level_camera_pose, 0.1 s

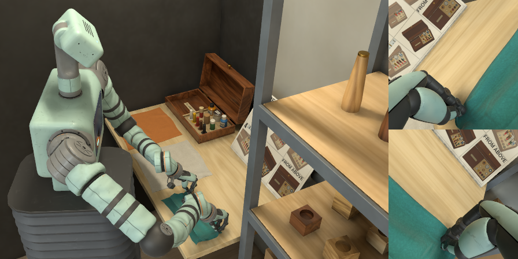R 91 1205 1062, 0 100 0, 88 0 47, 0, tips 12 32 104, 17 36 103, 4 40 104. L -14 1204 1243, 0 100 0, -92 0 -40, 0, tips 11 -39 103, 18 -36 103, 4 -42 105. Base. Camera 1218, 0 59 81, 100 0 0
R523801516500600500588500547000t500500500i500500500m500500500 L497801561500600500408500460000t500500500i500500500m500500500 B500500500

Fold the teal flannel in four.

R522800515500600500588500547000t504525488i498487492m500493495 L496800561500600500408500460000t505477488i497514492m500509495
